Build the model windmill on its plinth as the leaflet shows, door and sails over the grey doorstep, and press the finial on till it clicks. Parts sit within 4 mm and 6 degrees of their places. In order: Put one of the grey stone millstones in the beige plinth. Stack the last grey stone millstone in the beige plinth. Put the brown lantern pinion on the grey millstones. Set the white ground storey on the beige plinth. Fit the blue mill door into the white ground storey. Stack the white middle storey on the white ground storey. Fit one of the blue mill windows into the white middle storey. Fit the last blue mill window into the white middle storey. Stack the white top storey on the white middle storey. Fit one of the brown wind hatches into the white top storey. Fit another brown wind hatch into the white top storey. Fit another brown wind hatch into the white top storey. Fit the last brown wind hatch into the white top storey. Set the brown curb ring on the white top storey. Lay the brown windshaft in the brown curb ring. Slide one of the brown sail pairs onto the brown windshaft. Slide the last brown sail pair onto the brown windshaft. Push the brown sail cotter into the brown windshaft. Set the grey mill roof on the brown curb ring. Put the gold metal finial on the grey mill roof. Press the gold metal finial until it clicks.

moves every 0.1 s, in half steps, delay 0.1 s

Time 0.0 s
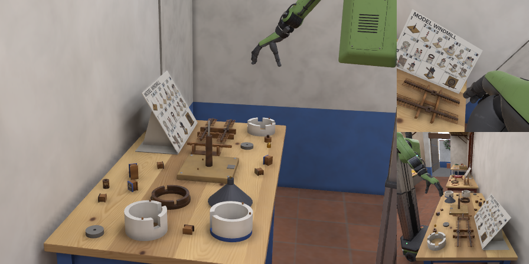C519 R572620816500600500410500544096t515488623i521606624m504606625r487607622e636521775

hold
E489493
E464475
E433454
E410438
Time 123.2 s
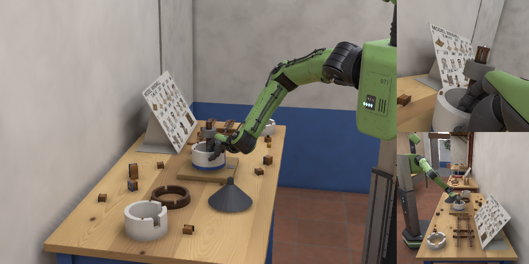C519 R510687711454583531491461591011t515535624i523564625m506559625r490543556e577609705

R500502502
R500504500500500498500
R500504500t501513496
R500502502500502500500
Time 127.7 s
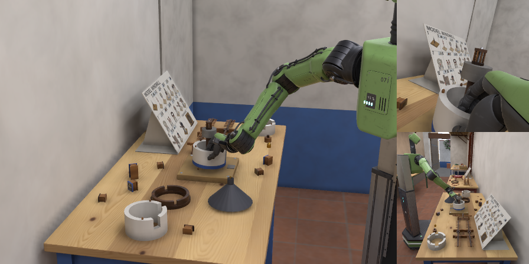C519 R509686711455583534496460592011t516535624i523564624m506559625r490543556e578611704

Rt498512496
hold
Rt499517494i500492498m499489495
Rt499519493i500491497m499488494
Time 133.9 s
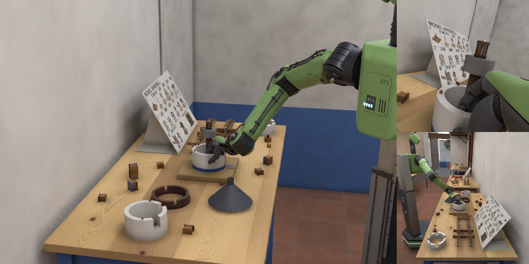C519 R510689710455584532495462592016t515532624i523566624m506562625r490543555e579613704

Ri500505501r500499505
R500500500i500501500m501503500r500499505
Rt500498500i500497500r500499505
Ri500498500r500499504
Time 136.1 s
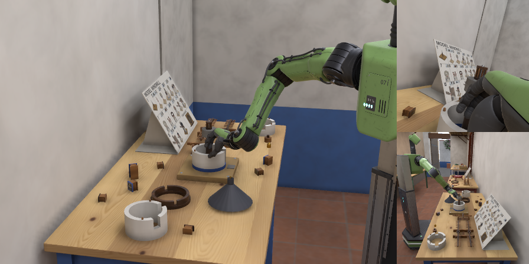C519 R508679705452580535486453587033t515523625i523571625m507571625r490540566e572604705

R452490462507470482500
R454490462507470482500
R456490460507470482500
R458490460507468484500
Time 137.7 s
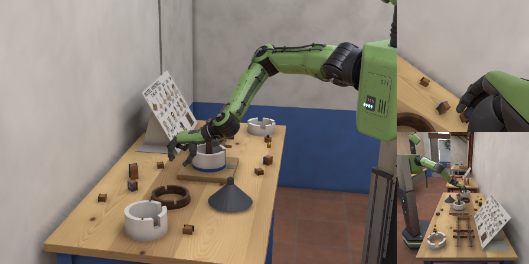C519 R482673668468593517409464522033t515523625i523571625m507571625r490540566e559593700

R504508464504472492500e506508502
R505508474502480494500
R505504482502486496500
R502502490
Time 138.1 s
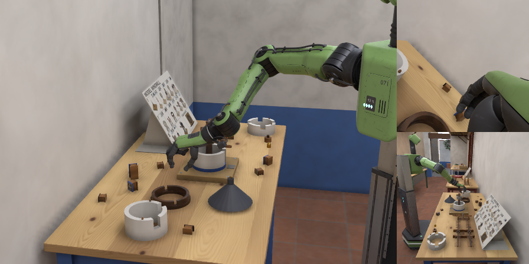C519 R483675661470594515405470502033t515523625i523571625m507571625r490540566e559594700

hold
hold
hold
hold
hold
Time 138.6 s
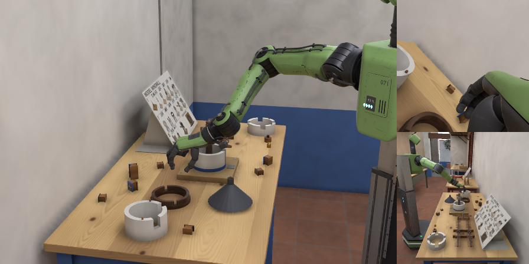C519 R483676660471595514404471499033t515523625i523571625m507571625r490540566e560595700

R500500500
R500502500
hold
hold
hold
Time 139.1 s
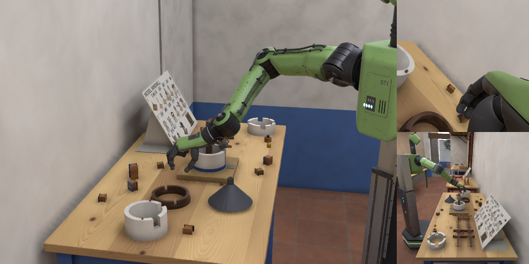C519 R483676660471595514404470499033t515523625i523571625m507571625r490540566e560596701

Rt500499500i500502500
Rt500491501i499510502m499491494
Rt500479502i496523502m498480479
Rt500471499i493528499m499474460
Rt500474497i493523496m501482461
Rm501493475
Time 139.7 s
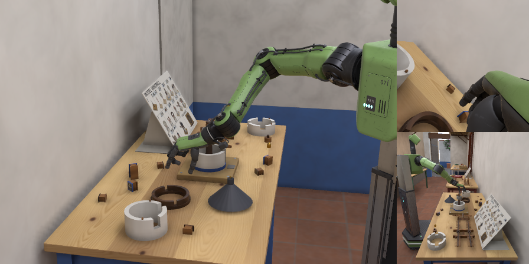C519 R483676660471595514404470499053t515504627i520593627m505550603r490540566e560596701

Rm501500488
Rm500501494
hold
Rm500500498
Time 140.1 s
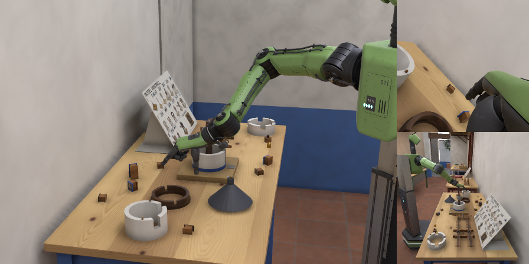C519 R483676660471595514404470499071t515488623i515605624m506544576r490540566e560596701

B500500502
B500500507
B500500516
B500500526
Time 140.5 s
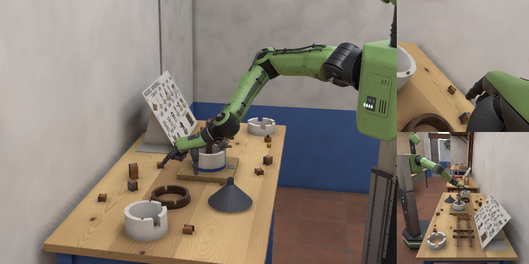C519 R482676658470595514405470498071t515488623i515605624m506544574r490540566e560596700

B500500536
B500500543
R500500496500498500500 B500500550
B500500557
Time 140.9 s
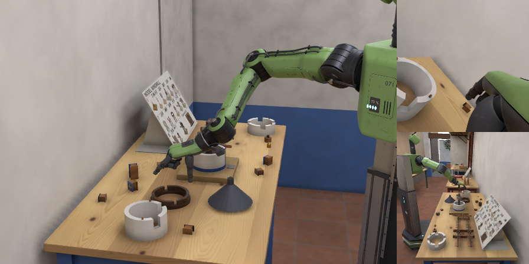C519 R477676639469595510405470487071t515488623i515605624m506544574r490540566e551596691

B500500564
B500500569
R501498498 B500500573
B500500577
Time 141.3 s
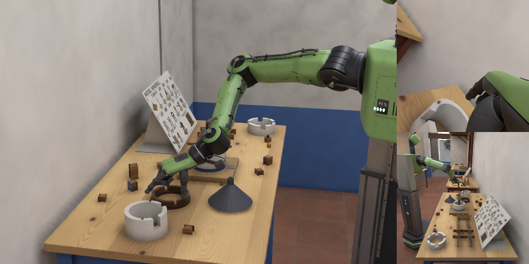C519 R474676606468595504410471468071t515488623i515605624m506544574r490540566e536596673

B500500580
R501500498 B500500582
B500500583
B500500583
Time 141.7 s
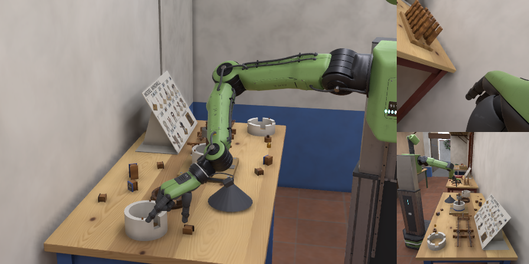C519 R478676565468595496420470448071t515488623i515605624m506544574r490540566e523596645

B500500582
B500500580
B500500577
B500500572
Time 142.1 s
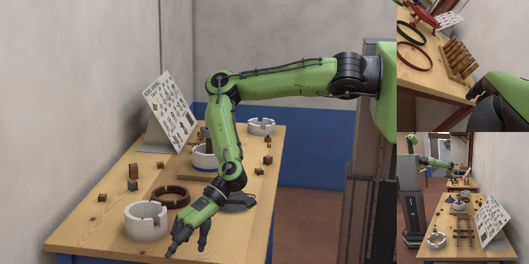C519 R493676526470595488435470430071t515488623i515605624m506544574r490540566e517597615

B500500568
B500500562
B500500556
R498500501 B500500549
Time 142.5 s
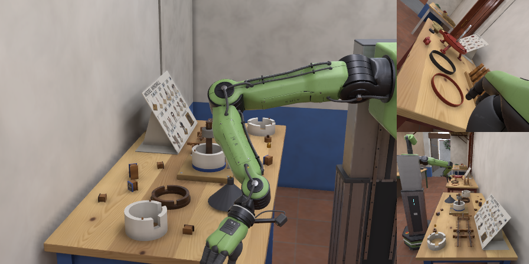C519 R511676498472595483450470418071t515488623i515605624m506544574r490540566e518597589

B500500541
B500500532
B500500524
B500500516
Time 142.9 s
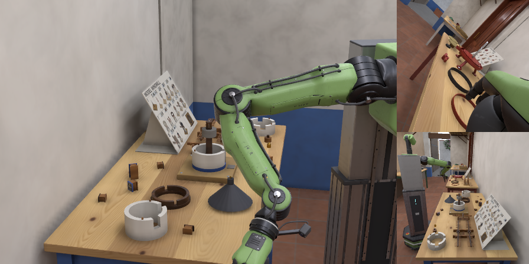C519 R524676483475595480460471413071t515488623i515605624m506544574r490540566e521596573

R499498503500502500500
B496500501
R500500500500500500500 B488500499
B479500499
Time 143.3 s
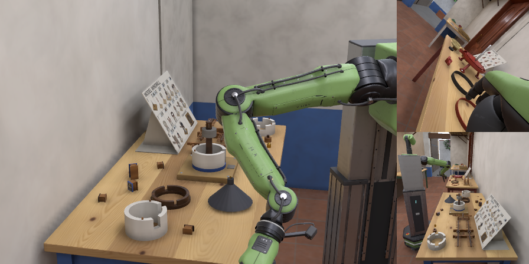C519 R526676482475595480461471413071t515488623i515605624m506544574r490540566e521595569

B470500499
R500496504 B461500500
B453500500
B446500500
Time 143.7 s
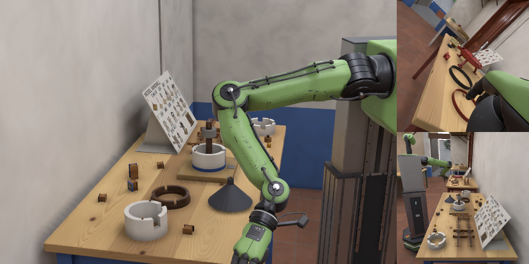C519 R524676496475595479461471413071t515488623i515605624m506544574r490540566e520596581

B441500500
B436500500
B433500500
B431500500
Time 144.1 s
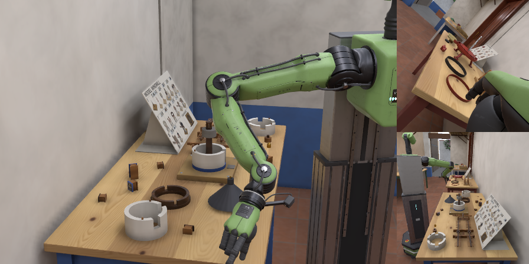C519 R520676522475595479461471413071t515488623i515605624m506544574r490540566e516595606

B429500500
B430500500
B432500500
B435500499
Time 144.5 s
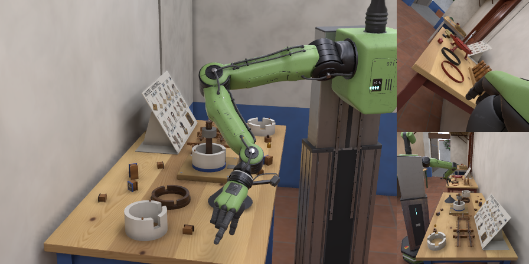C519 R515676552475595479461470413071t515488623i515605624m506544574r490540566e511595636

B438500499
B444500500
B451500500
B458500500
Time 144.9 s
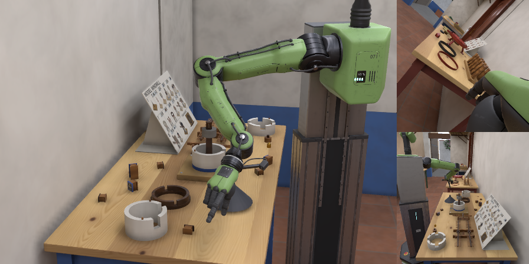C519 R511676578475595479461470413071t515488623i515605624m506544574r490540566e507596662

B466500500
B474500500
B483500500
hold
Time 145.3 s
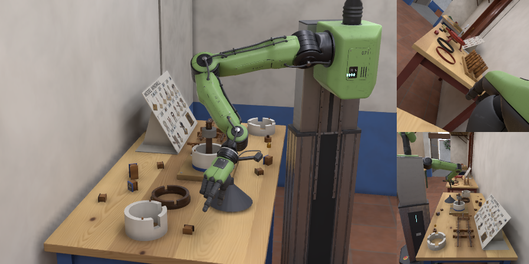C519 R509676591475595479461470413071t515488623i515605624m506544574r490540566e504596677

B499500494
B501500482
B501500468
R498498505 B500500455
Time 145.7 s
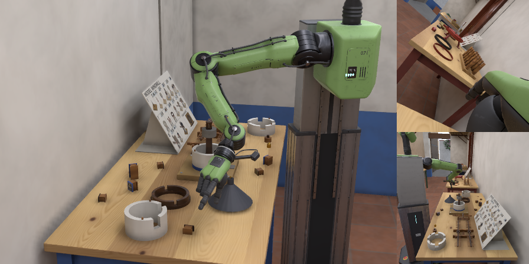C519 R505676595474595480458471414071t515488623i515605624m506544574r490540566e503595682

B500500445
R499500503 B500500436
B500500429
B500500425
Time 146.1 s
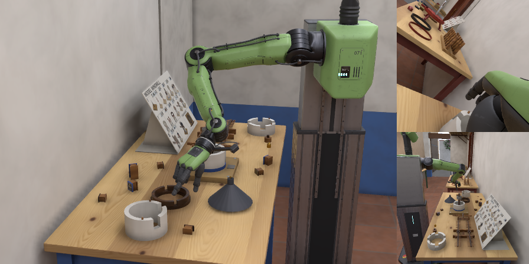C519 R486676618471595485444471423071t515488623i515605624m506544574r490540566e500595701

B500500424
B500500426
R500500500500500500500 B500500430
B500500436
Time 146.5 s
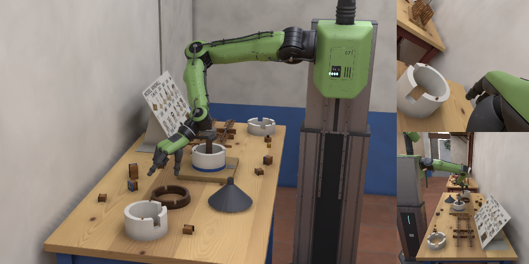C519 R468676652469595492428471437071t515488623i515605624m506544574r490540566e500595730

R501498499 B500500445
B500500456
B500500468
R501500498 B500500481
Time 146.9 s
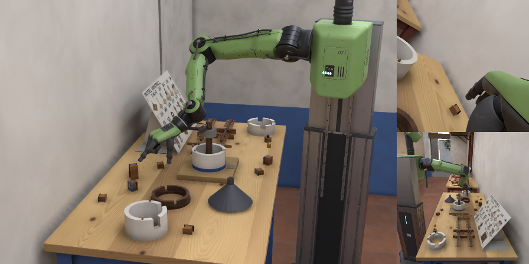C519 R460676678468595497419471449071t515488623i515605624m506544574r490540566e504594750

R502500497
hold
hold
hold
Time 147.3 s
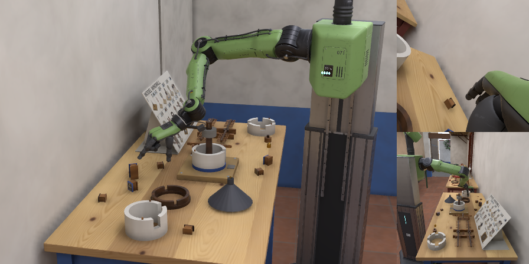C519 R460676681468595497418471451071t515488623i515605624m506544574r490540566e506595755

hold
hold
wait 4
R500498500
R500492500e500492500
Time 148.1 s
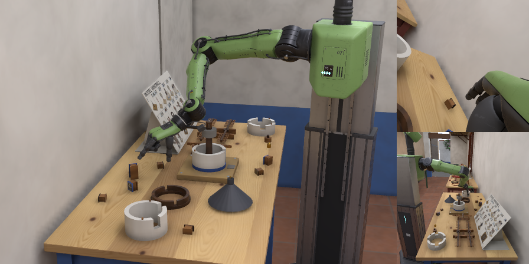C519 R460676681468595497418471451071t515488623i515605624m506544574r490540566e506595755

R501488498e503492502
R500490500e503494502
hold
R500500500
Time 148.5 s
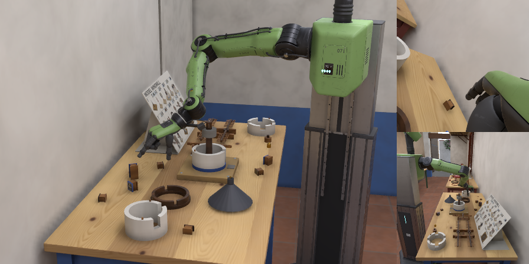C519 R460674681468595497418471450071t515488623i515605624m506544574r490540566e505593755

hold
hold
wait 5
R486500496503494502500t501505501i500489501
R468502494504486505500t501511501i500483501
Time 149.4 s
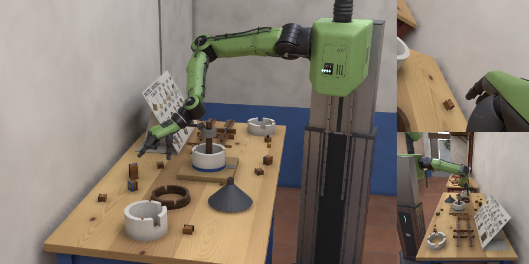C519 R460674681468595497418471451071t515488623i515605624m506544574r490540566e506593755

R449502493507476507500t500514501i499484501
R436502496508470510500t500513500i500486500
R430500502508468513500t500512500i500486500
R431498510507468514500t500513500i500489500
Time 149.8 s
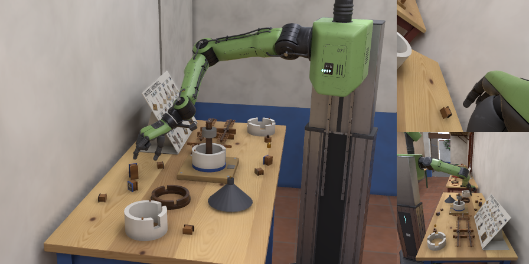C519 R450674680463593496429469437048t515502624i515586625m506544574r490540566e507598756

R433496518507468514500t500513500i500495500
R438494526507468514500t500504500i500496500
R444492531509468515500t501513498i502485497m500500498r500500498
R451492535508468517500t500502500i500499500m500499500r499500500
